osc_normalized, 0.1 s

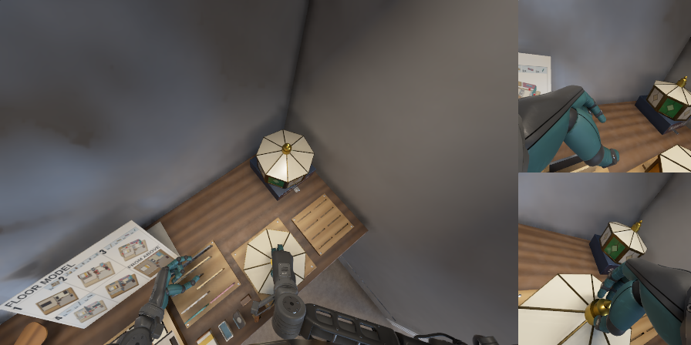R 187 -62 952, 4 1 -100, 98 -18 4, 30, tips 13 24 124, 25 66 125, 6 71 125, -10 42 57. L 199 216 988, 27 -69 -67, -93 -36 0, 32, tips 15 -14 124, 15 -79 126, 6 -44 75, -10 -40 66. Base. Head -7 69. Camera 216 -7 1739, 36 -4 -93, -12 -99 0

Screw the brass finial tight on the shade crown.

[0.003, 0.000, 0.003, 0.000, 0.000, 0.000, 0.30, 0.000, 0.000, 0.000, -0.006, 0.006, 0.000, 0.000, 0.000, 0.000, 0.000, -0.001, 0.008, 0.000, 0.000, 0.000, 0.000, 0.000, 0.000, 0.32, 0.000, 0.000, 0.000, 0.000, 0.000, 0.000, 0.000, 0.000, 0.000, 0.000, 0.000, 0.000, 0.000, 0.000, 0.000, 0.000, 0.000]
